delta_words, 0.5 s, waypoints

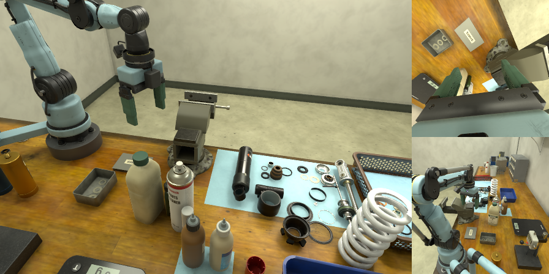R -143 317 539, 0 100 0, 56 0 83, 88. Camera 509, 1 59 81, 100 -2 0

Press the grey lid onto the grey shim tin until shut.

R left 64 down 123 away 5 ccw 23
